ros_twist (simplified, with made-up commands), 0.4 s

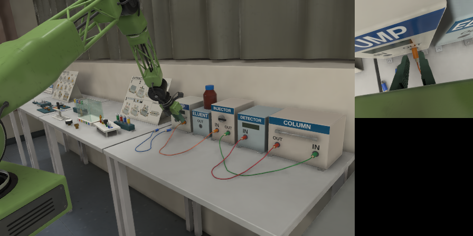R 1070 73 64, 54 -19 -82, -33 -94 -1, 23. Base. Camera -135 -574 489, 84 47 -28, 46 -88 -8

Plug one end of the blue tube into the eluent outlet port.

twist: {linear: {x: -0.035, y: 0.168, z: -0.017}, angular: {x: -0.01, y: 0.00, z: -0.51}}
gripper: {position: 0.023}
cmd_vel: {linear: {x: 0.000, y: 0.000}, angular: {z: 0.002}}
